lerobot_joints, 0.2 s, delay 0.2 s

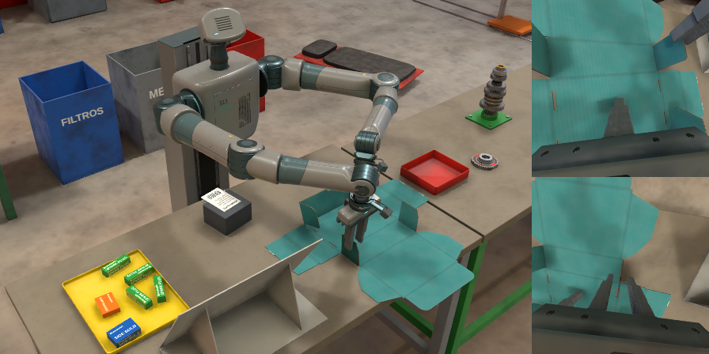R joints 97 11 -98 41 -71 93 -143, 773 -119 87, -13 12 -98, -12 -99 -10, 34. L joints 90 32 -95 100 85 -58 65, 666 35 17, 22 -40 -89, -12 -92 38, 0. Torso joints 571. Base. Camera 1545 -1245 1266, -58 57 -57, 71 71 -1
{"right_j1.pos": 97.1, "right_j2.pos": 11.1, "right_j3.pos": -98.2, "right_j4.pos": 41.4, "right_j5.pos": -70.9, "right_j6.pos": 93.4, "right_j7.pos": -143.4, "right_grip.pos": 27, "left_j1.pos": 89.7, "left_j2.pos": 31.7, "left_j3.pos": -95.2, "left_j4.pos": 99.9, "left_j5.pos": 84.7, "left_j6.pos": -57.9, "left_j7.pos": 65.0, "left_grip.pos": 0, "t1.pos": 571.5, "forward.pos": 0.0, "left.pos": 0.0, "turn_left.pos": 0.0}

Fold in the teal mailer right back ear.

{"right_j1.pos": 95.7, "right_j2.pos": 12.0, "right_j3.pos": -98.4, "right_j4.pos": 43.7, "right_j5.pos": -71.4, "right_j6.pos": 91.6, "right_j7.pos": -141.7, "right_grip.pos": 21, "left_j1.pos": 89.1, "left_j2.pos": 31.4, "left_j3.pos": -95.6, "left_j4.pos": 99.6, "left_j5.pos": 84.7, "left_j6.pos": -57.8, "left_j7.pos": 64.8, "left_grip.pos": 0, "t1.pos": 570.9, "forward.pos": 0.1, "left.pos": 0.0, "turn_left.pos": 0.0}
